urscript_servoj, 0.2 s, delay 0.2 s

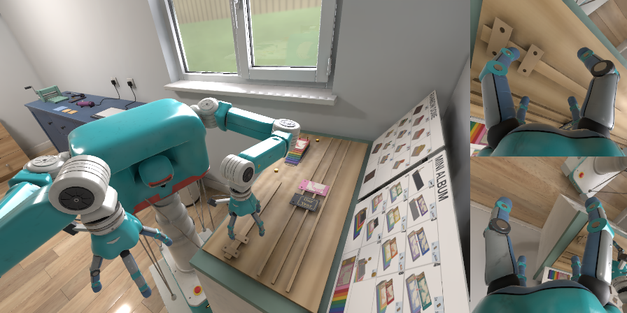R joints 87 45 -46 98 -84 116 162, 457 -163 208, -1 -1 -100, 0 100 -1, 126, tips 0 -73 123, 72 0 123, 0 72 123, -72 0 123. L joints 73 43 -58 109 83 -101 88, 423 137 50, -2 1 -100, -98 -18 2, 109, tips 0 61 123, 61 0 123, 0 -61 124, -61 0 123. Torso joints 324. Base. Camera 814 -109 611, -70 44 -56, 60 79 -13
servoj([1.5238, 0.7926, -0.8027, 1.7058, -1.4748, 2.0162, 2.8223]) # right
rq_move(0) # right
set_thumb([0.000, -0.073, 0.123]) # right
set_index([0.072, 0.000, 0.123]) # right
set_middle([0.000, 0.072, 0.123]) # right
set_ring([-0.072, 0.000, 0.123]) # right
servoj([1.2819, 0.7483, -1.0108, 1.9050, 1.4466, -1.7630, 1.5397]) # left
rq_move(34) # left
set_thumb([0.000, 0.061, 0.123]) # left
set_index([0.061, 0.000, 0.123]) # left
set_middle([0.000, -0.061, 0.124]) # left
set_ring([-0.061, 0.000, 0.123]) # left
set_torso([0.324])
set_base([0.000, 0.000, 0.0000])

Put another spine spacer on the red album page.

servoj([1.5249, 0.7930, -0.8016, 1.7055, -1.4732, 2.0170, 2.8226]) # right
servoj([1.3636, 0.6569, -1.0845, 1.7931, 1.4482, -1.7102, 1.7178]) # left
rq_move(33) # left
set_index([0.062, 0.000, 0.123]) # left
set_middle([0.000, -0.062, 0.124]) # left
set_ring([-0.062, 0.000, 0.123]) # left
set_base([0.000, 0.000, 0.0001])
